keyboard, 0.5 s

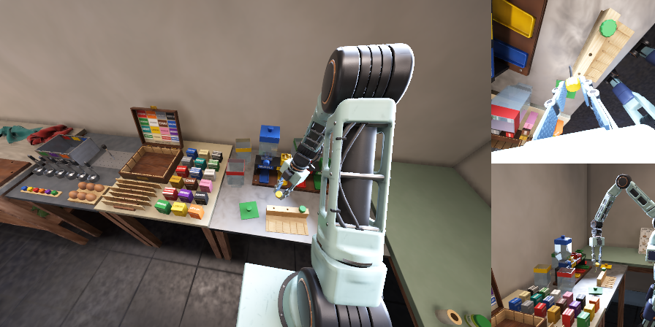R 164 666 425, -23 97 -5, 56 9 -82, 32. Base. Camera 832, 0 74 68, 100 0 0

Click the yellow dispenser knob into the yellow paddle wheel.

> d28 f5 w59 i31 q20 l26 x13
